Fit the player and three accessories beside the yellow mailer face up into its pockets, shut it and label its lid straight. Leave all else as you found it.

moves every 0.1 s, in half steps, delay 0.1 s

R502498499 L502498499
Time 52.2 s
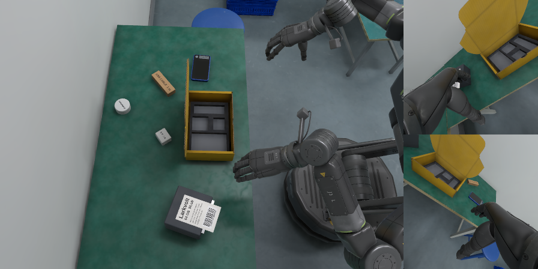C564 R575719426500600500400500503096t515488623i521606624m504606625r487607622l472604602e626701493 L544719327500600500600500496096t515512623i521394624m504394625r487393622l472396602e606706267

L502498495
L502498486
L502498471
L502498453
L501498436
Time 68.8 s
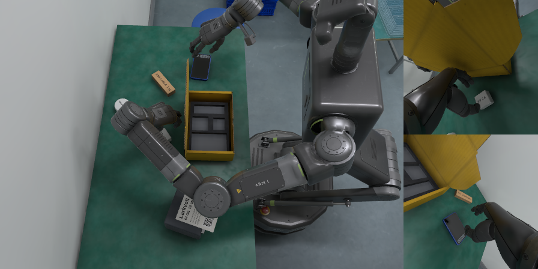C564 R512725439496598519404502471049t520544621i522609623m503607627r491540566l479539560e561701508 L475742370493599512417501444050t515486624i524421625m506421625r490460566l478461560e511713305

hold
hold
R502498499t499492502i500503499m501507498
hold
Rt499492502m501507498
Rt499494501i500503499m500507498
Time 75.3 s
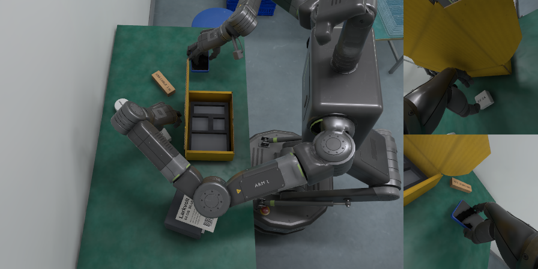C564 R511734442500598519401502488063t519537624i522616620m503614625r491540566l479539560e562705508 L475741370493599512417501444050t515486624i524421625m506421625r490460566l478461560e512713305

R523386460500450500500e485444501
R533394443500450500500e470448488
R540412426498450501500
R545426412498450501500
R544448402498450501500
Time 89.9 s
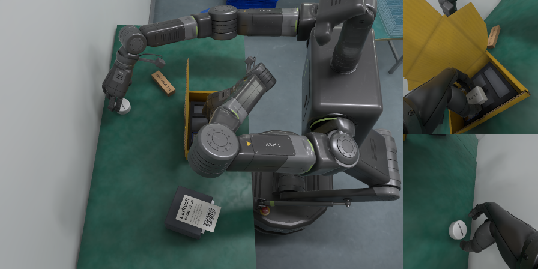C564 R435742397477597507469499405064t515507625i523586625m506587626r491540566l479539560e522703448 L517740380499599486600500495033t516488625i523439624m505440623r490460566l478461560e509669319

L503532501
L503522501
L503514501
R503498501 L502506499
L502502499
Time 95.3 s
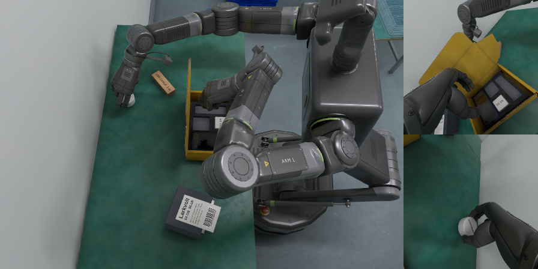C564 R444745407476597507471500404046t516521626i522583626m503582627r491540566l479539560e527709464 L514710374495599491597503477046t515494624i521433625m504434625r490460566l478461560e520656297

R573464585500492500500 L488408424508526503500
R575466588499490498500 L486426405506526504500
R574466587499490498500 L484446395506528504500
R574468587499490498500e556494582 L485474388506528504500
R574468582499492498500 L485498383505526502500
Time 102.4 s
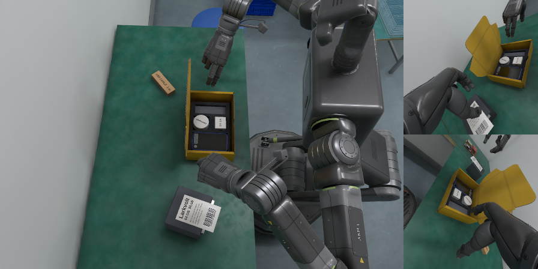C564 R516728424484599506465500406096t515489624i523604625m507604625r491540566l479539560e564706509 L512706318490599509574514434046t515494624i521433625m504434625r490460566l478461560e583693246

R454502590500530496500
R436506570500530496500
R421512548502530495500
R413520517502530495500
R409528490500530496500e436510464
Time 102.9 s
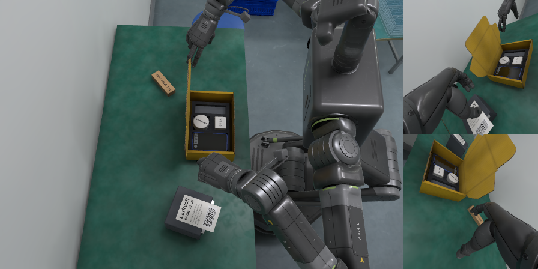C564 R499731440491599510442503419096t515489624i523604625m507604625r491540566l479539560e566707510 L512706318490599509574513434046t515494624i521433625m504434625r490460566l478461560e583693246

R411534467501530497500
R417536455501528497500
R426534451501526497500
R436530453501524497500
R454522464500518500500
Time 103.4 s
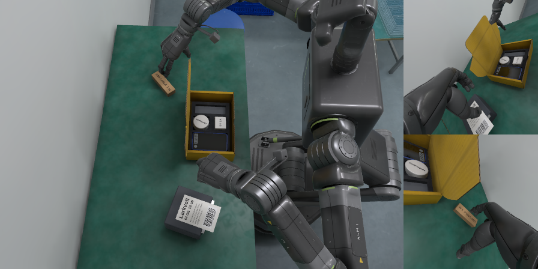C564 R479740430498599511424506435096t515489624i523604625m507604625r491540566l479539560e549710497 L512706318490599509574513434046t515494624i521433625m504434625r490460566l478461560e583693246

R471514476500512500500
R488506488
hold
hold
hold
R501508502
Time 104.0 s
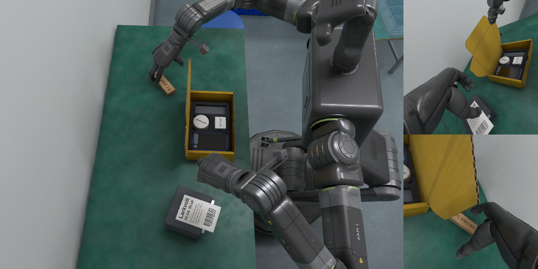C564 R475742427499599512421506439096t515489624i523604625m507604625r491540566l479539560e545711493 L512706318490599509574514434046t515494624i521433625m504434625r490460566l478461560e583693246

R501520502501500502500
R504534503
R506540504
R511536508
R514526511
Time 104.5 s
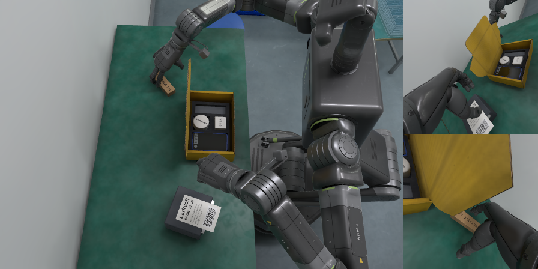C564 R476749427498599512421506439096t515489624i523604625m507604625r491540566l479539560e547715494 L512706318490599509574513434046t515494624i521433625m504434625r490460566l478461560e583693246

R521514517499500503500
R527506520
R531498523
R531498523i501500500
R527496520
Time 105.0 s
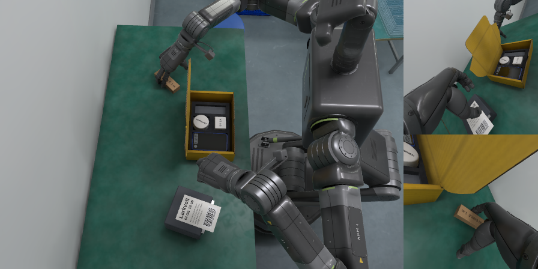C564 R481752431497599512421505439096t515489624i523604625m507604625r491540566l479539560e553716499 L512706318490599509574513434046t515494624i521433625m504434625r490460566l478461560e583693246

R521492517
R511482510
R500476500i499500500
R483470488
R472468478
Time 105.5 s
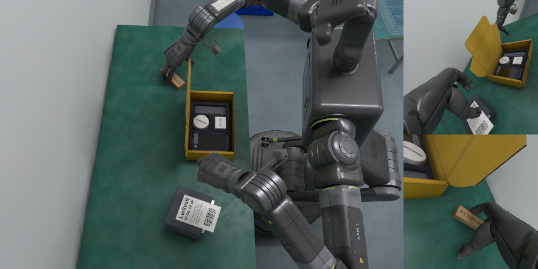C564 R484749433497599512421505439096t515489623i524604625m507604625r491540566l479539560e554714500 L512706318490599509574513434046t515494624i521433625m504434625r490460566l478461560e583693246

R465468472
R465472472
R473480480
R483486488
hold
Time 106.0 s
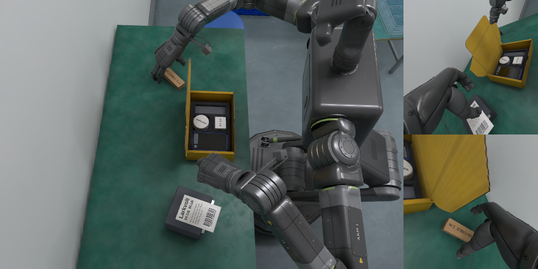C564 R476743427498599512421505439096t515489623i523604625m507604625r491540566l479539560e546712493 L512706318490599509574513434046t515494624i521433625m504434625r490460566l478461560e583693246

hold
R503498501
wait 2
Rt501501500i498500500m497493501
Ri499493502
Rt500502500i501493502m497493501
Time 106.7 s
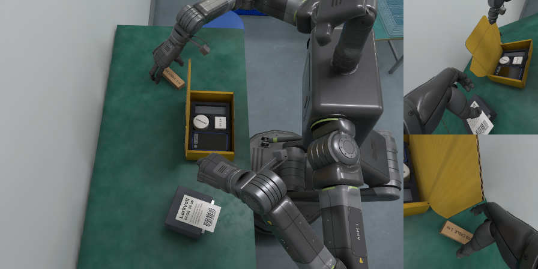C564 R475743427497599512421505439095t516490624i522602625m504599626r491540566l479539560e545712493 L512706318490599509574513434046t515494624i521433625m504434625r490460566l478461560e583693246

Rt500505501i502493502m498494501
Rt501507501i501493502m499494501
Ri500493501m500494500
Rt501504500i499493501m500494500
Rt500502500i499493501m500495501
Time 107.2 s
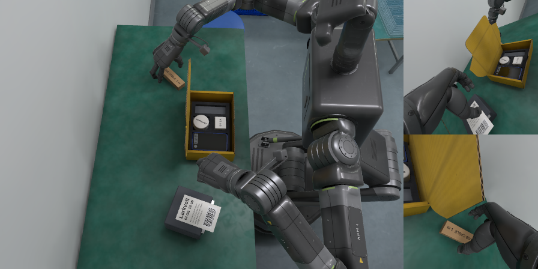C564 R475743427497599512421505439077t517498625i523590628m503590627r491540566l479539560e546712493 L512706318490599509574513434046t515494624i521433625m504434625r490460566l478461560e583693246

Ri499493501m500496501
Ri500493501m500495501
Ri500493500m500495500
Ri500493500m501494500
Ri499493500m501494500
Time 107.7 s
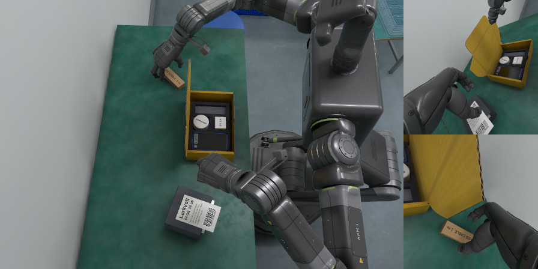C564 R475743427497599512421505439066t517499625i523578629m503582628r491540566l479539560e546712493 L512706318490599509574513434046t515494624i521433625m504434625r490460566l478461560e583693246

R501500502500498500500i499493500m500495500
R500506500500494500500i499493500m500495500
R501518497499490498500m500495500e502500499
R501530497499488498500i500498500m500495500
R500534500500490500500i500501500m500495499
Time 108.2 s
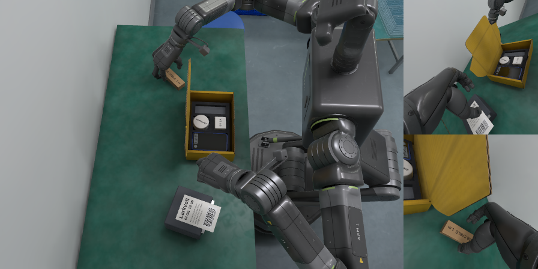C564 R475746426497599511425506435057t517499625i521570629m503573628r491540566l479539560e546713493 L512706318490599509574514434046t515494624i521433625m504434625r490460566l478461560e583693246

R500538500502494499500i500502500m500494499
R500530500500496500500m500495499
R503518501i501500500m501495499
R504508503i500499500m501495499
Rm500495499
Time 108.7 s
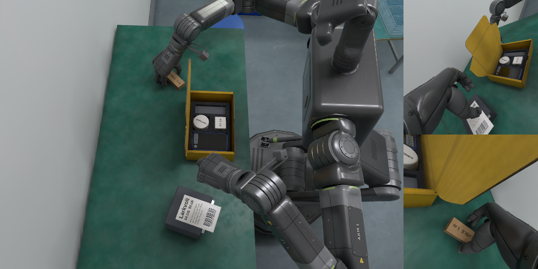C564 R475753426497599512427506432054t517499625i522571629m504565626r491540566l479539560e547716493 L512706318490599509574513434046t515494624i521433625m504434625r490460566l478461560e583693246

Rm500496499
R501498502i500501500m500496500
Ri500501500m500498500
hold
Ri500501500
Rt502513500i499503500m500494497
Rt502516501i500503500
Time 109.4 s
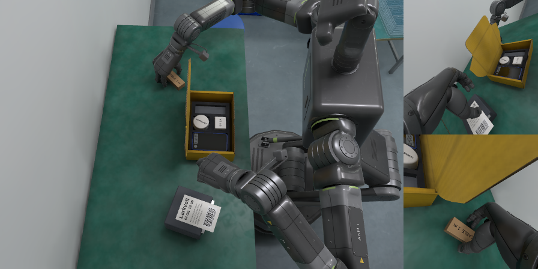C564 R475753426497599512427506432048t517502625i521572629m504558625r491540566l479539560e547716493 L512706318490599509574513434046t515494624i521433625m504434625r490460566l478461560e583693246

Rt502515500i501493499m501494497
Rt501515499i501493499m501494497
Rt500515499
Rt499516498
Rt498516498
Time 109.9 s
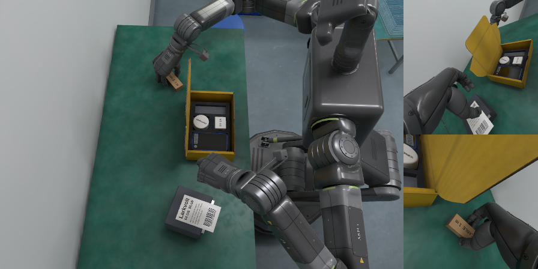C564 R475753426497599512427506432032t520514625i522566628m505557624r491540566l479539560e547716493 L512706318490599509574513434046t515494624i521433625m504434625r490460566l478461560e583693246

Rt498516497
Rt498516497
hold
hold
R503494501
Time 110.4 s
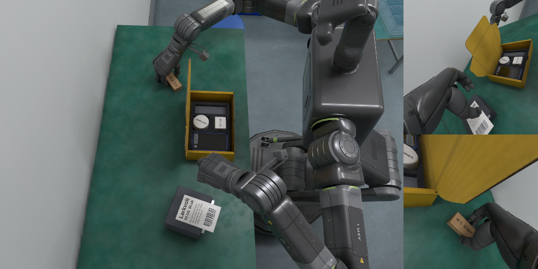C564 R475753426497599512427506432030t521517625i522566628m504559624r491540566l479539560e547716493 L512706318490599509574513434046t515494624i521433625m504434625r490460566l478461560e583693246

R506486504500498500500
R519474511500494500500
R534462520500490500500
R558456528500482500500
R578454534500476500500
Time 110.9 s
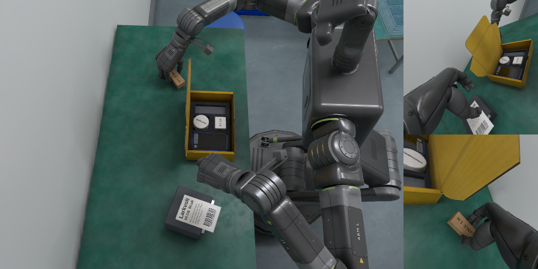C564 R481746429496599512432506427030t521518624i522566628m504560625r491540566l479539560e550713497 L512706318490599509574513434046t515494624i521433625m504434625r490460566l478461560e583693246

R590454531500472500500
R596456521499470498500
R598458502499470498500
R595460482499470498500
R588460456501468497500e502480508
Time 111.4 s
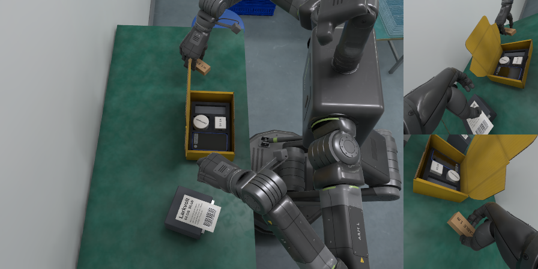C564 R504736432493599510452506413030t521518624i522566628m504560625r491540566l479539560e562708507 L512706318490599509574513434046t515494624i521433625m504434625r490460566l478461560e583693246

R574462436499468498500
R555468419499468498500
R535474406500468500500
R514490398500468500500
R500504396500470500500
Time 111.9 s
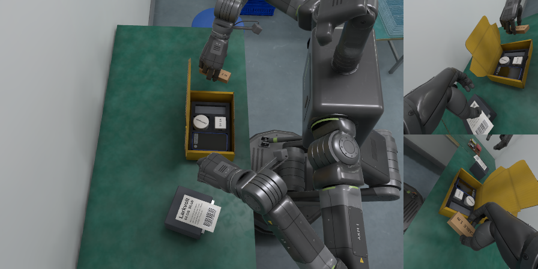C564 R516729412491599508478506403030t521518624i522566628m504560625r491540566l479539560e550707499 L512706318490599509574514434046t515494624i521433625m504434625r490460566l478461560e583693246

R491518402499472498500
R489522417500474500500
R492520440500482500500
R495512461498488501500
R499504483
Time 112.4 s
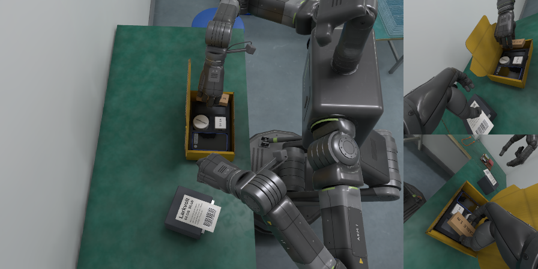C564 R513734392490599507497507400030t521518624i522566628m504560625r491540566l479539560e537710483 L512706318490599509574513434046t515494624i521433625m504434625r490460566l478461560e583693246

hold
hold
hold
R503498501
R503500501500496500500
R503504501498490501500
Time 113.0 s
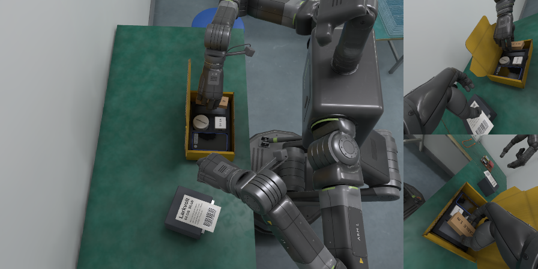C564 R513734392490599506498506400030t521518624i522566628m504560625r491540566l479539560e536711483 L512706318490599509574514434046t515494624i521433625m504434625r490460566l478461560e583693246

R502514504496484502500
R502526504495480503500
R502538504497480504500
R502542504497486504500
R503538505498492501500
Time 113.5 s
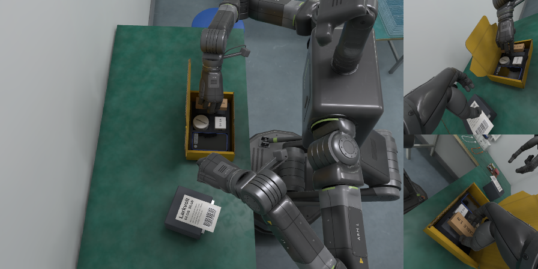C564 R513741392487599502513503401030t521518624i522566628m504560625r491540566l479539560e539716483 L512706318490599509574513434046t515494624i521433625m504434625r490460566l478461560e583693246

R503532505
R500520504e507504506
R501512502
R501504502
hold
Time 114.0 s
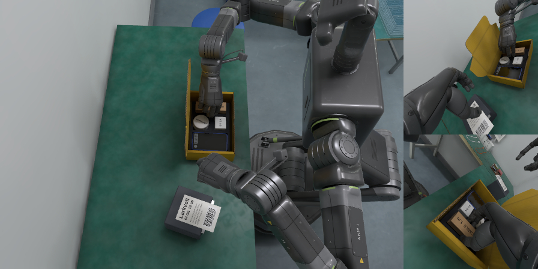C564 R513747392488599501514503401030t521518624i522566628m504560625r491540566l479539560e540718484 L512706318490599509574513434046t515494624i521433625m504434625r490460566l478461560e583693246

hold
hold
Rt496492500i499503500m500503500
Rt495489500
Rt496488500i499503500m500503500
Rt498491499i499503500
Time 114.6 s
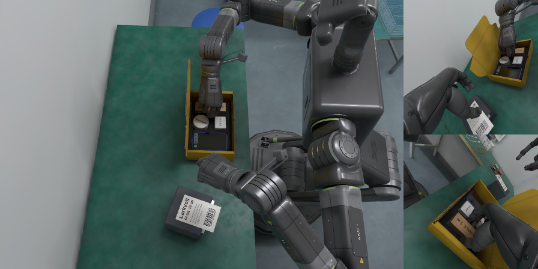C564 R513747392488599501514503401037t518513625i521568628m504562625r491540566l479539560e540718484 L512706318490599509574514434046t515494624i521433625m504434625r490460566l478461560e583693246

Rt500494499m501500500
Rt502498499i500503500m500499500
Rt502502500i500503500
Rt502505500i501503500
Rt502508500i501503500
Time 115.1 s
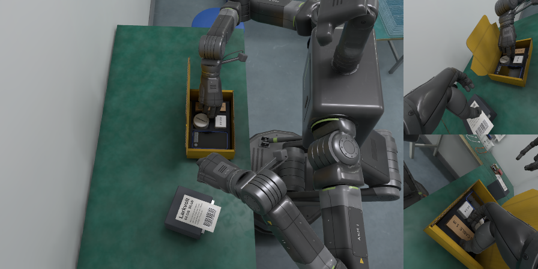C564 R513747392488599501514503401042t519510624i521572628m504562625r491540566l479539560e540718484 L512706318490599509574513434046t515494624i521433625m504434625r490460566l478461560e583693246

Rt500505500i501503500
Rt498501501
Rt498498501i501503500
Rt499497501
R503496501t501498500
R503490501t500500499
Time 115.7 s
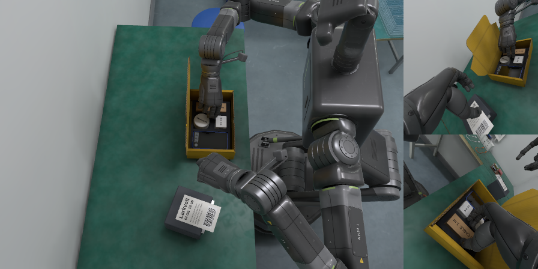C564 R513747392488599501514503401042t518512625i522575628m504562625r491540566l479539560e540718484 L512706318490599509574513434046t515494624i521433625m504434625r490460566l478461560e583693246

R504474503
R502454504t499501500i500502500
R502436514t499501500
R503428530t498501500
R505434553t498501500
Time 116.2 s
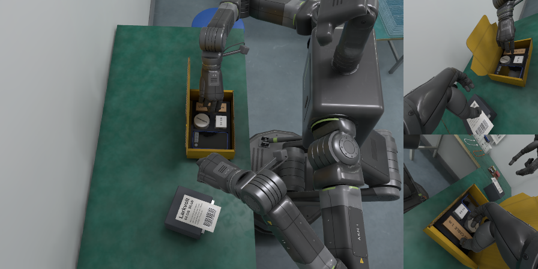C564 R513735395488599501514503401041t517513624i522577628m504562625r491540566l479539560e539712486 L512706318490599509574514434046t515494624i521433625m504434625r490460566l478461560e583693246

R506450573
R503468585
R501484586
R500492571
R502496550
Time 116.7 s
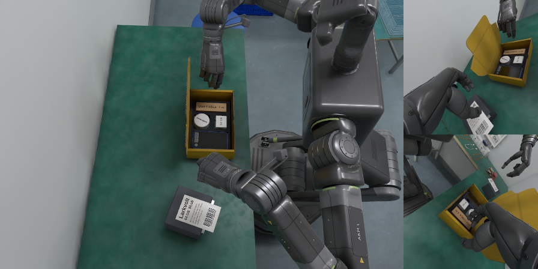C564 R514728414487599501514503401041t516514624i522577628m504562625r491540566l479539560e549709498 L512706318490599509574514434046t515494624i521433625m504434625r490460566l478461560e583693246

R500498529
R502500513
hold
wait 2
B497500501
B487500505
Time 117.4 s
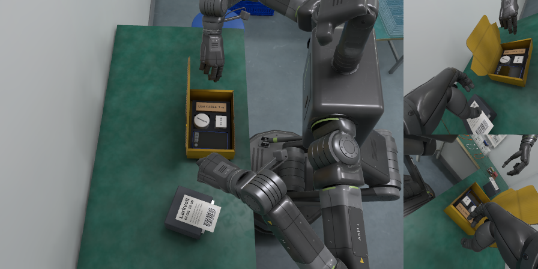C564 R514728417488599501514503401041t516514624i522577628m504562625r491540566l479539560e552709500 L512706318490599509574513434046t515494624i521433625m504434625r490460566l478461560e583693246

B472500510
B457500514
B447499517
B440499520
B438499521
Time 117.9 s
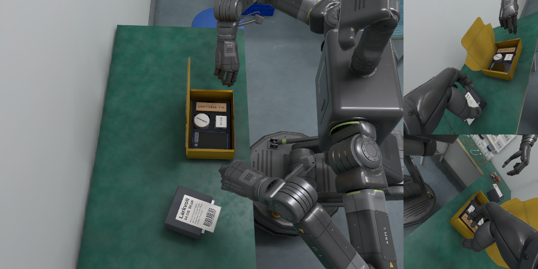C564 R532727410487599501518503402041t516514624i522577628m504562625r491540566l479539560e567708494 L535706311489599509577514438046t515494624i521433625m504434625r490460566l478461560e613693242

B439499521
B446499519
B455500516
B467500511
B481500506
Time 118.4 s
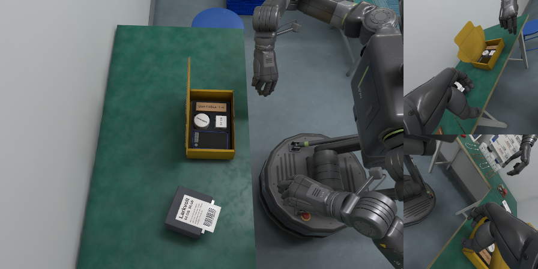C564 R558727402487599500525503403041t516514624i522577628m504562625r491540566l479539560e586709488 L568705304489599508581514443046t515494624i521433625m504434625r490460566l478461560e647693239

hold
hold
hold
hold
hold
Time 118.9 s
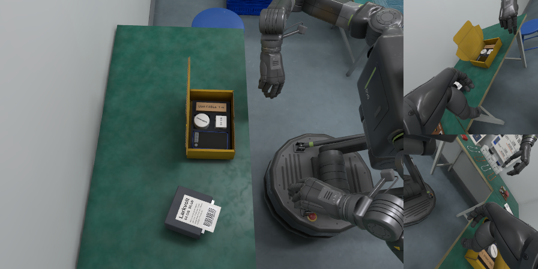C564 R559728401488599500526503403041t516514624i522577628m504562625r491540566l479539560e587709488 L569706303489599508581513444046t515494624i521433625m504434625r490460566l478461560e649693239

hold
hold
hold
hold
R494492501496506502500t499508500i502495497m502510500 L489498505504498500500t500491501i503497500m502496500
